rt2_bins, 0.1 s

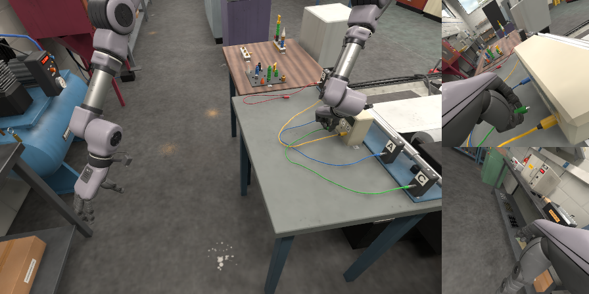R 612 -100 103, 0 0 -100, 100 0 0, 96, tips 15 -12 123, 26 105 124, 5 106 125, -16 106 122, -40 102 103. L -130 347 60, -8 7 -99, 69 72 0, 8, tips 14 -32 124, 21 -55 126, 5 -56 124, -12 -43 56, -28 -40 50. Base. Camera 707 436 702, -56 -44 -70, -57 82 -6

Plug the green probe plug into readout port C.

0 128 128 128 128 128 128 0 128 128 128 128 128 128 128 128 128 128 128 128 128 128 128 125 131 127 128 128 130 255 128 128 128 128 128 128 128 128 128 128 128 128 128 128 128 128 128 128
